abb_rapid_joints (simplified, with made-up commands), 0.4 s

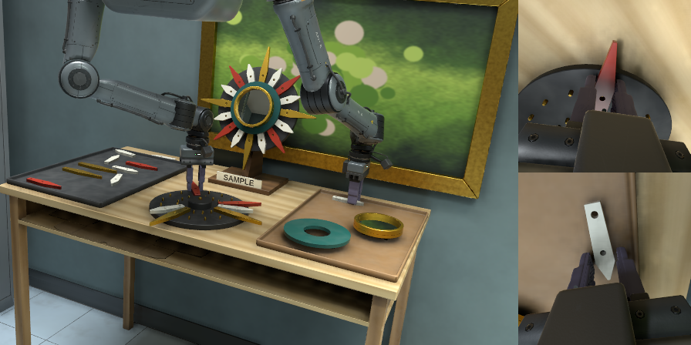R joints 15 17 6 55 -40 -67 -63, 467 -389 824, 0 0 -100, 100 0 0, 31. L joints -16 5 -44 93 35 -76 48, 227 42 834, 0 0 -100, 62 -79 0, 23. Torso joints 638. Base. Camera -1137 -743 1358, 88 38 -28, 41 -91 9
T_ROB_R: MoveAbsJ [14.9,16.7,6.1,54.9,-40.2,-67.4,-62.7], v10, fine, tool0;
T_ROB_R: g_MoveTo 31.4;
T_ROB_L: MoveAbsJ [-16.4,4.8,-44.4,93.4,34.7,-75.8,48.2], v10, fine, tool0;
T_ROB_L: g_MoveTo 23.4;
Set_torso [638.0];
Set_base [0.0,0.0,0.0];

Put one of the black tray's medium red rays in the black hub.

T_ROB_R: MoveAbsJ [15.3,16.8,5.4,53.8,-39.4,-66.5,-63.1], v20, fine, tool0;
T_ROB_R: g_MoveTo 16.4;
T_ROB_L: MoveAbsJ [-16.5,4.4,-43.9,92.6,34.2,-75.1,48.2], v20, fine, tool0;
T_ROB_L: g_MoveTo 38.4;
Set_base [-0.1,0.0,0.0];
